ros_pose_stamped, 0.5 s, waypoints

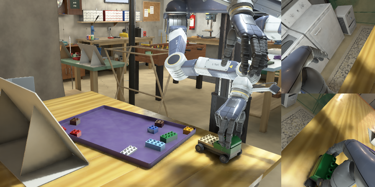R 293 336 1036, 1 5 -100, 98 18 2, 58, tips 17 16 124, 23 89 127, 6 88 125, -10 42 56, -22 42 51. L 406 401 1299, 15 -7 -99, -39 -92 1, 96, tips 15 12 123, 21 -106 124, 4 -106 125, -13 -107 122, -28 -104 102. Base. Camera 1008 854 1426, -54 -80 -27, -83 56 1
right_pose: {position: {x: 0.2929, y: 0.3355, z: 1.0358}, orientation: {x: -0.639, y: -0.769, z: -0.023, w: 0.013}}
right_gripper: {position: 0.0579}
right_thumb: {thumb_x: 0.0172, thumb_y: 0.0156, thumb_z: 0.1240}
right_index: {index_x: 0.0230, index_y: 0.0894, index_z: 0.1275}
right_middle: {middle_x: 0.0056, middle_y: 0.0875, middle_z: 0.1252}
right_ring: {ring_x: -0.0100, ring_y: 0.0421, ring_z: 0.0562}
right_little: {little_x: -0.0219, little_y: 0.0420, little_z: 0.0510}
left_pose: {position: {x: 0.4056, y: 0.4008, z: 1.2995}, orientation: {x: 0.977, y: -0.199, z: 0.079, w: 0.019}}
left_gripper: {position: 0.0960}
left_thumb: {thumb_x: 0.0150, thumb_y: 0.0120, thumb_z: 0.1231}
left_index: {index_x: 0.0211, index_y: -0.1057, index_z: 0.1242}
left_middle: {middle_x: 0.0040, middle_y: -0.1062, middle_z: 0.1253}
left_ring: {ring_x: -0.0125, ring_y: -0.1069, ring_z: 0.1216}
left_little: {little_x: -0.0282, little_y: -0.1044, little_z: 0.1022}
base: {forward: 0.0000, left: 0.0000, turn_left: 0.000}

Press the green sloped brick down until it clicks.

right_pose: {position: {x: 0.2925, y: 0.3349, z: 1.0172}, orientation: {x: -0.639, y: -0.769, z: -0.012, w: 0.004}}
right_gripper: {position: 0.0429}
right_thumb: {thumb_x: 0.0174, thumb_y: 0.0454, thumb_z: 0.1172}
right_index: {index_x: 0.0229, index_y: 0.0833, index_z: 0.1279}
right_middle: {middle_x: 0.0054, middle_y: 0.0672, middle_z: 0.1219}
right_ring: {ring_x: -0.0104, ring_y: 0.0416, ring_z: 0.0568}
right_little: {little_x: -0.0216, little_y: 0.0420, little_z: 0.0509}
left_pose: {position: {x: 0.4054, y: 0.4014, z: 1.2993}, orientation: {x: 0.977, y: -0.199, z: 0.079, w: 0.019}}
base: {forward: 0.0000, left: 0.0001, turn_left: 0.000}
